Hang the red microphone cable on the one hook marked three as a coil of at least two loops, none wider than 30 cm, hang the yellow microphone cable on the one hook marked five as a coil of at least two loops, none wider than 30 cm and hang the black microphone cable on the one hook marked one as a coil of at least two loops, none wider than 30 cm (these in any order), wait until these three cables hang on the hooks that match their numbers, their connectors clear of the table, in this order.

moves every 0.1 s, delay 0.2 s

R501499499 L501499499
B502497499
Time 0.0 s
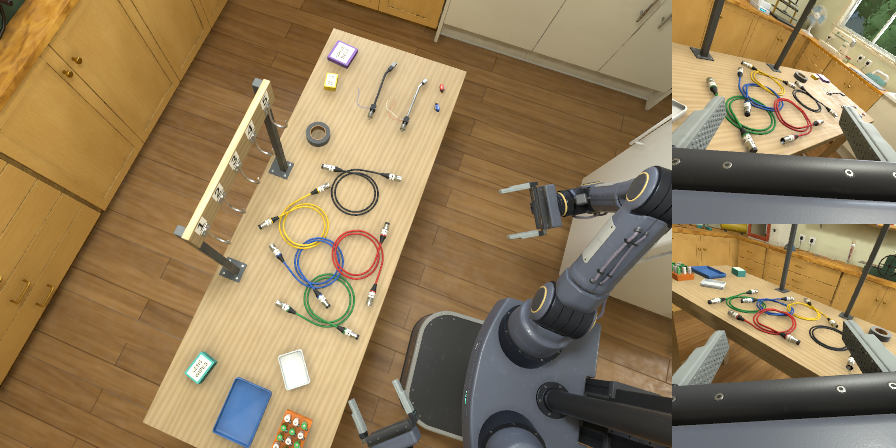C574 R608757331402507483482471594110e650680315 L519757224459507591582459540110e561680147

B507489497
L500500501 B514478495
B520467493
B525458491
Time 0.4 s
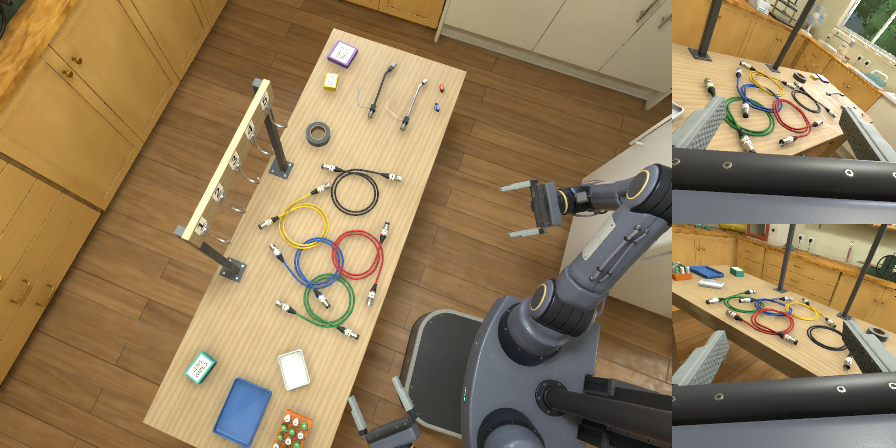C574 R608756333402507484483471594110e650680317 L519757227460507591582459539110e561680149

B530450489
R500501502 B532447488
B533446488
B532446488
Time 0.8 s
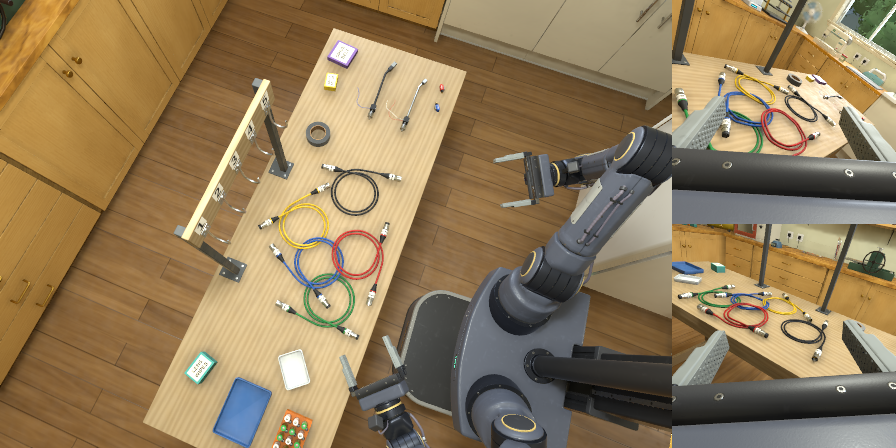C574 R606757356401507487485471595110e648680336 L514757252463507592583459537110e554680170

B531447488
B528454490
B523463492
B517472494
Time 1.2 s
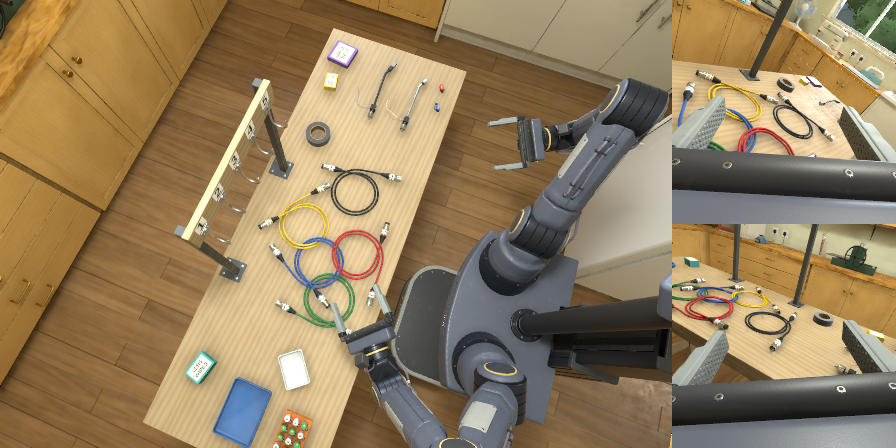C574 R604757386401507490489471595110e645680367 L508757286466507594585459534110e545680205

B510483496
hold
hold
hold
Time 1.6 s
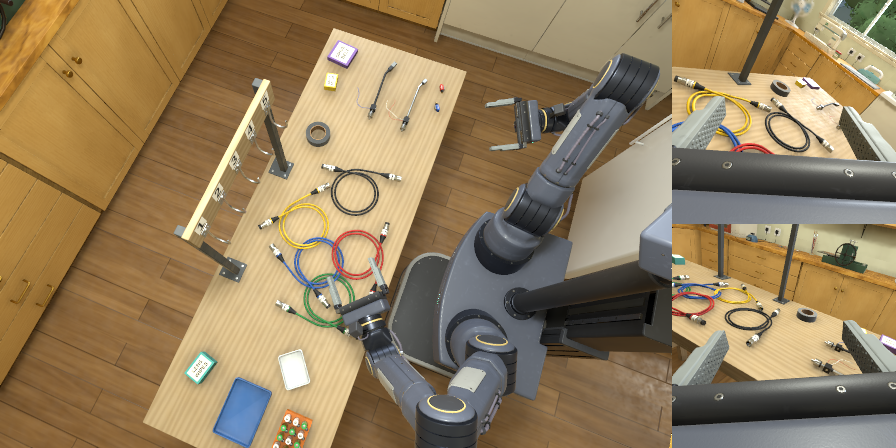C574 R604757395401507492490471595110e645680376 L507757296467507594585459533110e542680215

hold
hold
hold
hold
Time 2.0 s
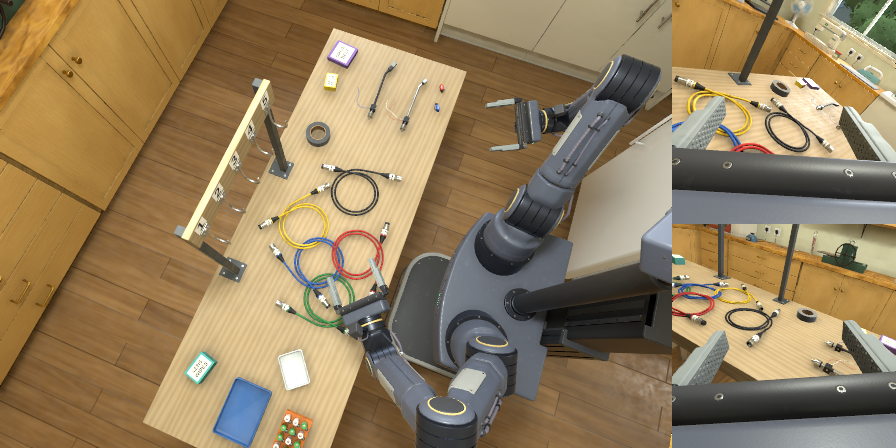C574 R604757395401507492490471595110e645680375 L507757295467507594585459533110e542680215

R485503497499501496488
R469506495498502491471
R456508493498503487500
R451510492497503485460
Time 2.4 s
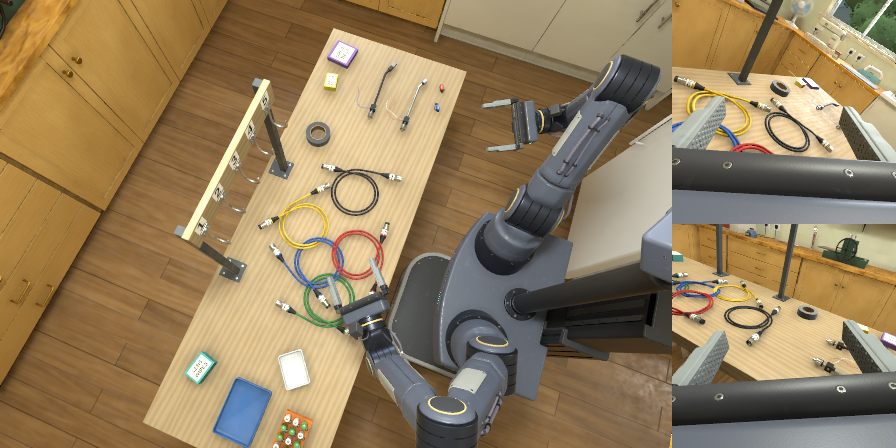C574 R600758394401511492490473596110e644680375 L507757295467507594585459533110e542680215

R449511491497503484467
R449511492497503484470
R449513492497504484500
R451515492497504484492
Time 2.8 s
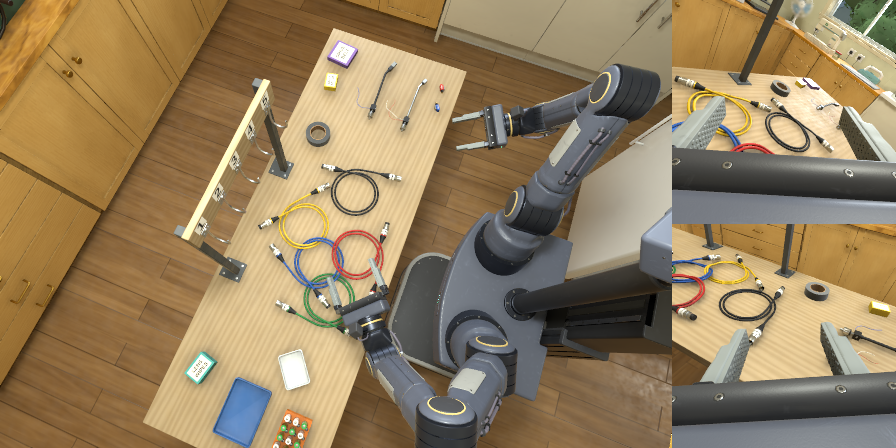C574 R579763391405532495488479597062e636673365 L507757295467507594585459533110e542680215

R451517492497504484500
R451518492497504485496
R453519492497504485500
R454521492497503486500
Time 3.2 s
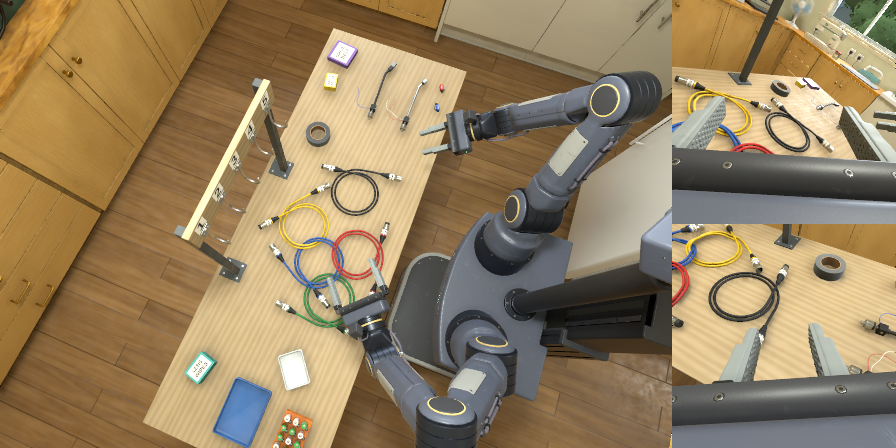C574 R557769388415552498489487599042e634671361 L507757295467507594585459533110e542680215

R459520494498503487500
R462519494497503488500
R468516495498502490500
R471515495498502491500
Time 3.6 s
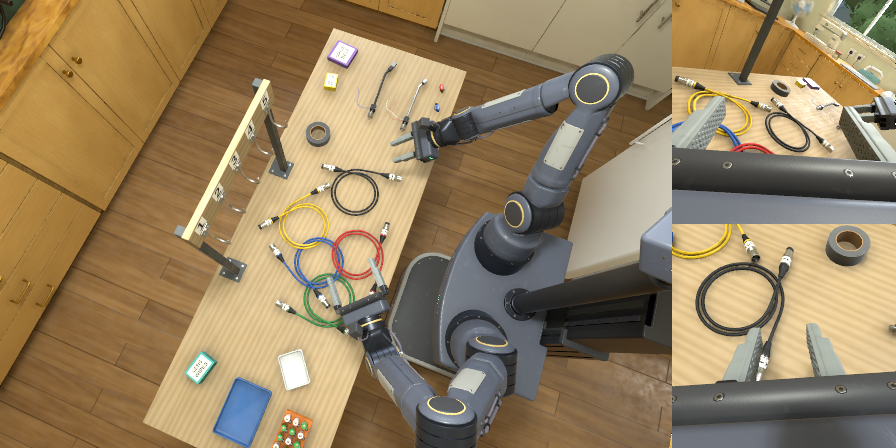C574 R536780385429570498492495600042e627678376 L507757295467507594585459533110e542680215

R474513495498502492500
R475513495499502492500e457500490
R477512495499502493500e457501486
R477512496499502493500e455501480
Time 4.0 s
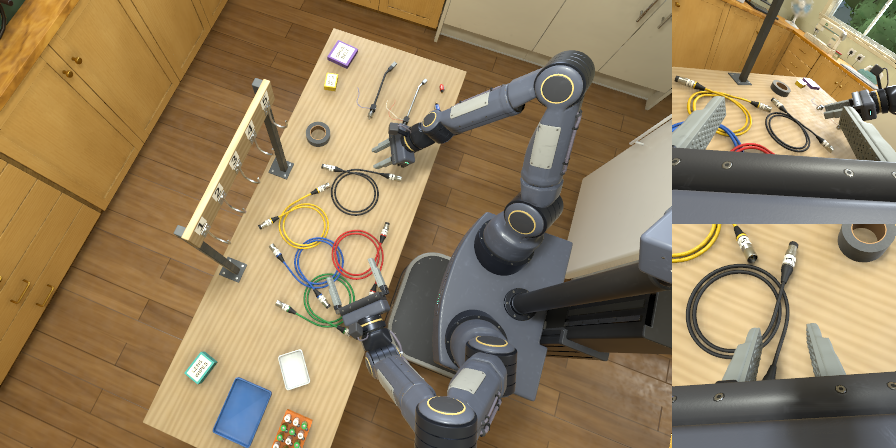C574 R526785383437577498494498600042e613679376 L507757295467507594585459533110e542680215

R484507496499501495500e469501483
R494503498e487501492
Re498500499
hold
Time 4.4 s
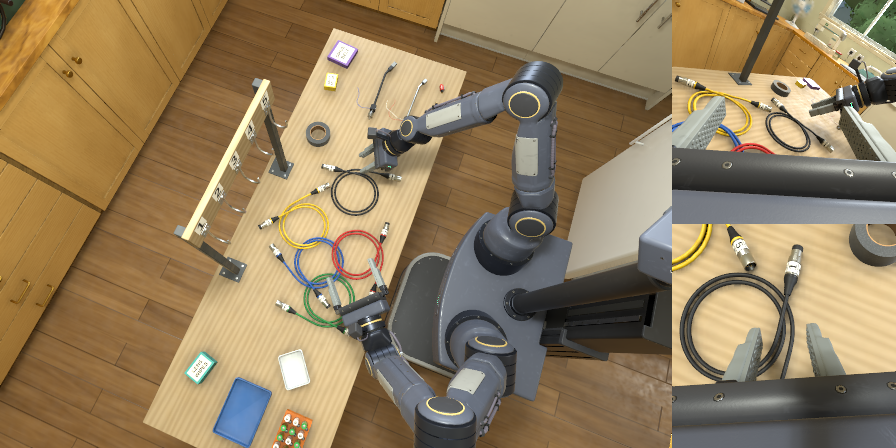C574 R517790382444583497495500600042e597679370 L507757295467507594585459533110e542680215

R500500499
R495508499
R488517499
R485522500500501500500
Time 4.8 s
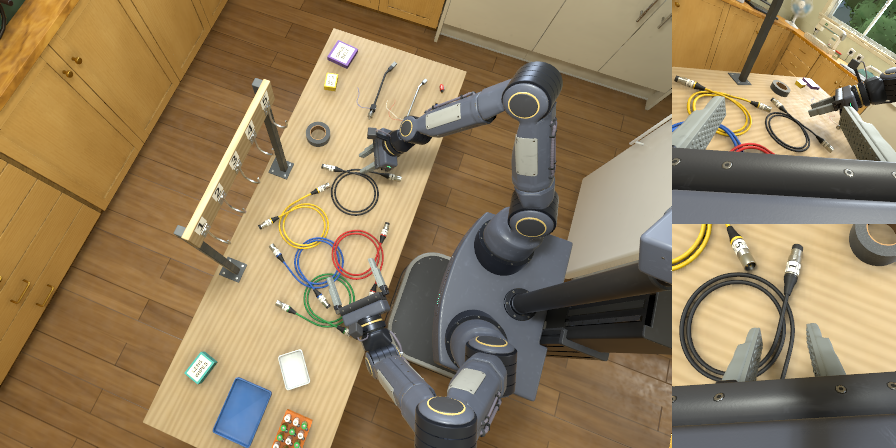C574 R517791382444582497495500600042e595680371 L507757295467507594585459533110e542680215

R485522499
R490519499
R495517500
R500510500
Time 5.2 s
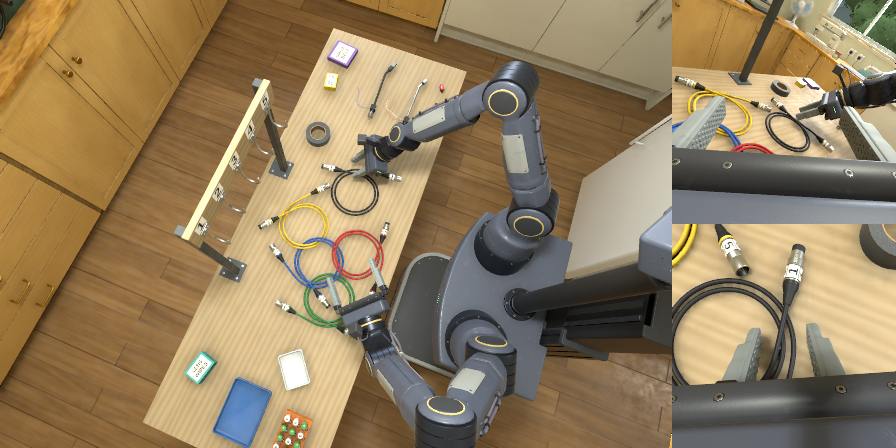C574 R511799382444583498496500600042e589686375 L507757295467507594585459533110e542680215

hold
R501499499
hold
hold
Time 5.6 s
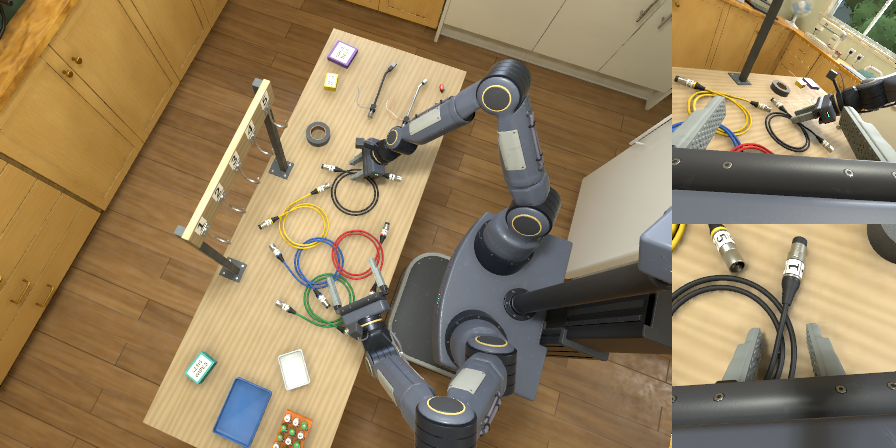C574 R511803382444583498496500600042e588690380 L507757295467507594585459533110e542680215

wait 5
R502502500
R501504500
R501506499
R500505499
R501499500
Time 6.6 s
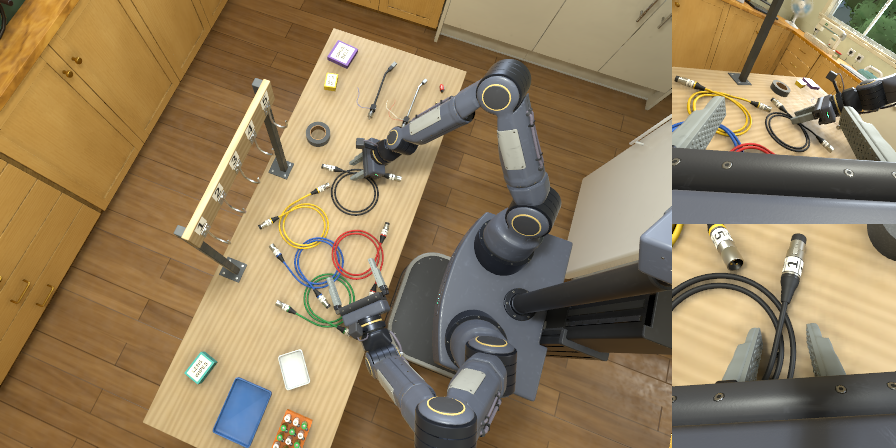C574 R511804382444583498496500600042e588691381 L507757295467507594585459533110e542680215

hold
hold
hold
hold
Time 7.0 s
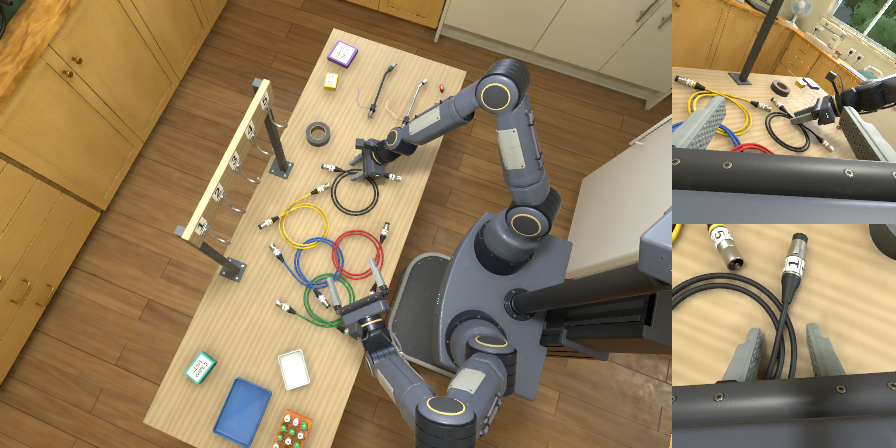C574 R510805382444583498496500600042e588692381 L507757295467507594585459533110e542680215

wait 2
R501499500500500500460
R501499500500500500460
R501499499500500500460
R501499499
R501499499500500500469
hold
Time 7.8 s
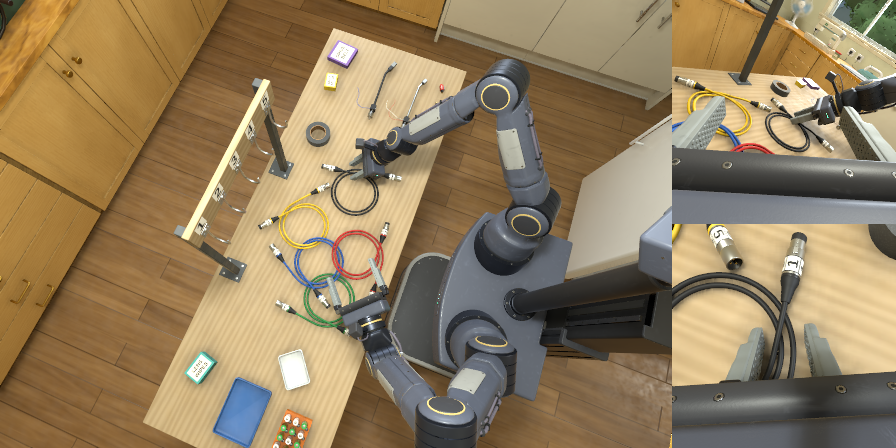C574 R511804382444583498496500600024e588691381 L507757295467507594585459533110e542680215

hold
hold
R501498500
R501489499
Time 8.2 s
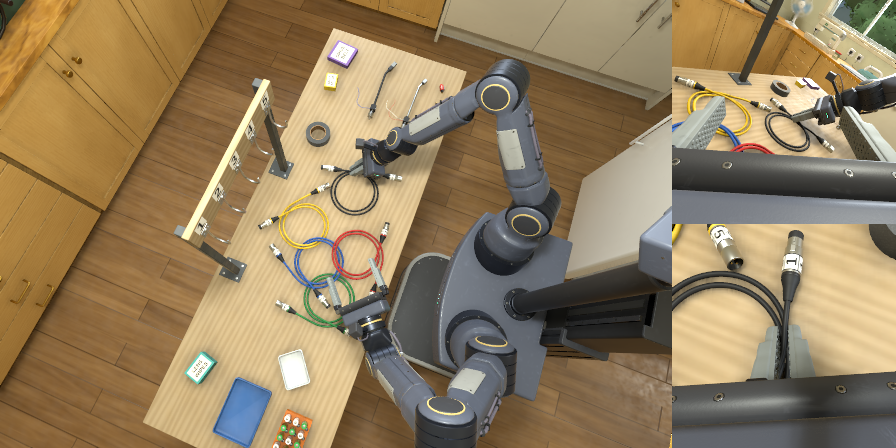C574 R511804382444583498496500600009e588691381 L507757295467507594585459533110e542680215

R501480497
R501473495
R501471493
R501475494
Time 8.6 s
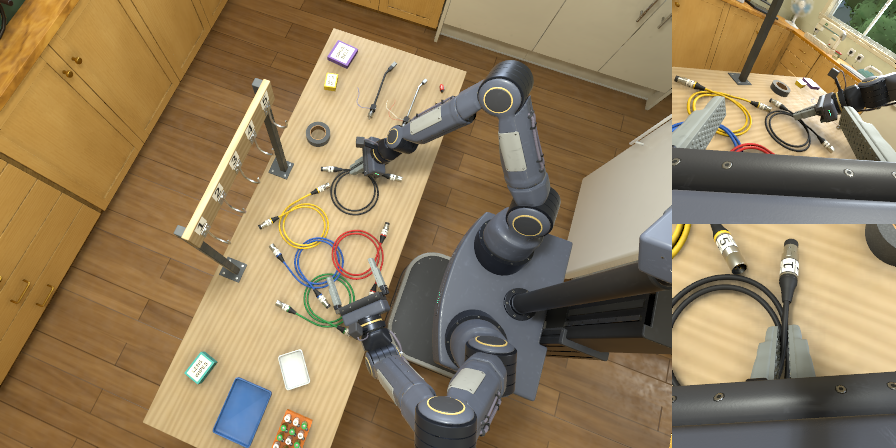C574 R511799381444583498496500600009e588685374 L507757295467507594585459533110e542680215

R501481495
R500489498
R500496499
hold
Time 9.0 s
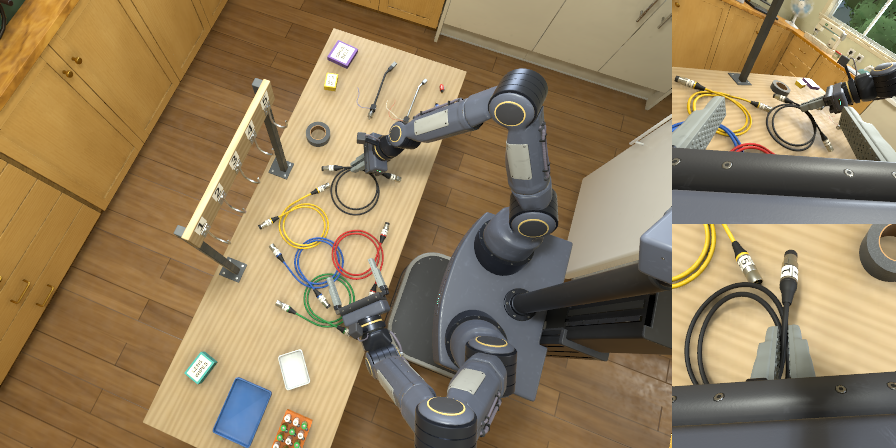C574 R511789379444583498496500600009e590679365 L507757295467507594585459533110e542680215

hold
hold
hold
R501486497500494500500
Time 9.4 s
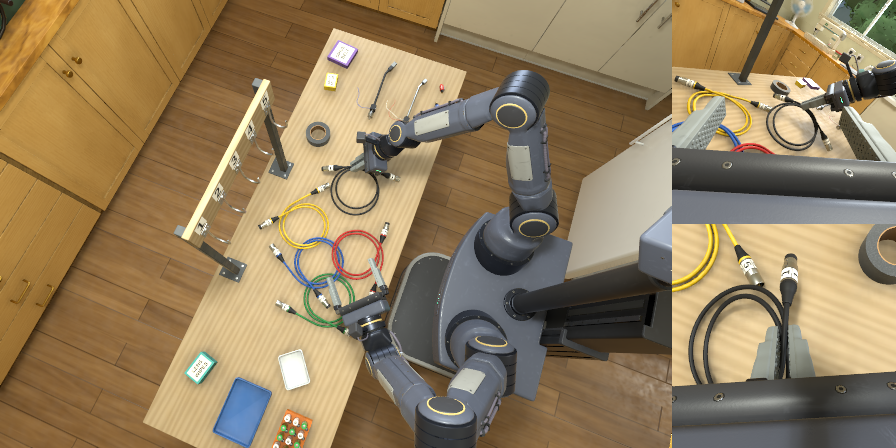C574 R511789379444583498496500600009e590679365 L507757295467507594585459533110e542680215

R501471493500489500500
R502460490500485500500
R502455488501482500500
R499453486501482501500
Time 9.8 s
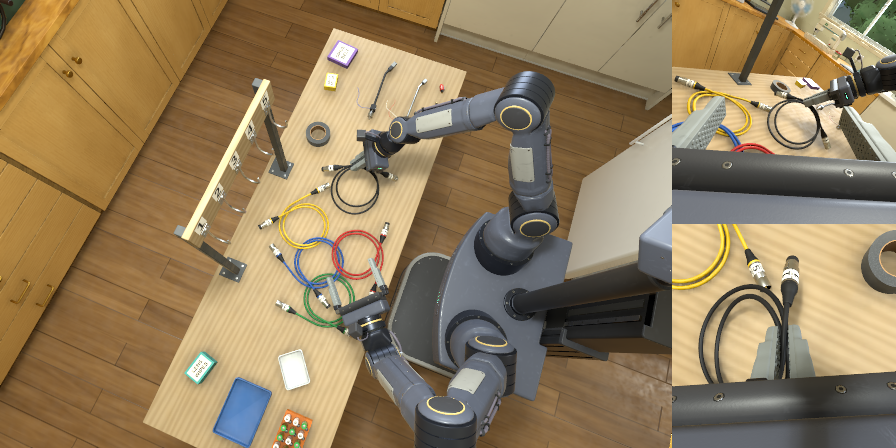C574 R511784378444583493489500599009e592677362 L507757295467507594585459533110e542680215

R496453483501482502500
R492453477502482503500
R487455472504482505500
R483460468505484507500
